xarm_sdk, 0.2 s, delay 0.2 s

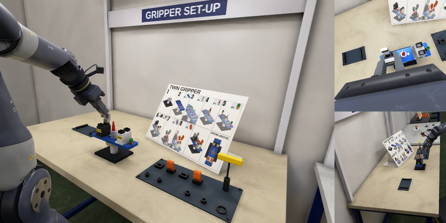R 407 154 182, 63 0 -78, -1 -100 0, 22. Base. Camera -42 -423 373, 82 51 -26, 54 -84 5
arm.set_servo_cartesian([407.4, 154.2, 181.7, -179.8, -38.7, -0.5])
arm.set_gripper_position(167)
base.move(0.0, 0.0, 0.0)

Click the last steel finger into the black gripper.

arm.set_servo_cartesian([405.9, 169.9, 160.4, -179.5, -38.4, -0.4])
arm.set_gripper_position(0)
